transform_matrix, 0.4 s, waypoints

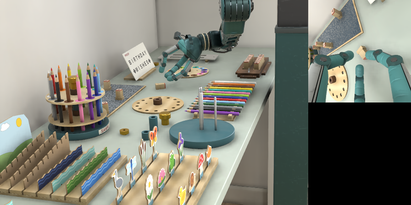R 308 -20 52, 66 33 -67, -59 -33 -74, 28, tips 0 -22 152, 19 11 153, -19 11 153. Base. Camera -179 1640 515, 30 -90 -31, -95 -29 -6
matrix: 0.465 -0.587 0.663 0.308 -0.885 -0.326 0.333 -0.020 0.021 -0.741 -0.671 0.052; gripper: 0.028; thumb: 0.000 -0.022 0.152; index: 0.019 0.011 0.153; middle: -0.019 0.011 0.153
base: 0.000 0.000 0.000

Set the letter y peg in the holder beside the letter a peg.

matrix: 0.418 -0.585 0.695 0.308 -0.909 -0.269 0.319 -0.021 0.000 -0.765 -0.644 0.049; thumb: 0.000 -0.023 0.152; middle: -0.019 0.011 0.152
base: 0.000 0.000 -0.001
